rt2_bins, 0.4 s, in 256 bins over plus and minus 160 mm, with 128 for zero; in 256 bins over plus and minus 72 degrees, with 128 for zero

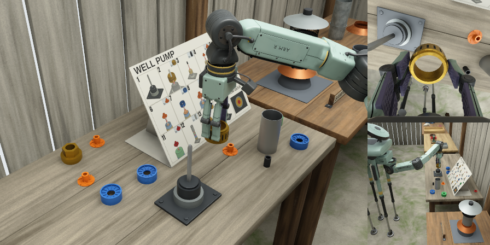R 748 166 187, -1 0 -100, 37 -93 0, 59. Base. Camera 184 761 740, 63 -54 -56, -65 -76 2

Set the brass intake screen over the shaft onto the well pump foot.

0 123 184 159 128 128 149 151 128 128 128
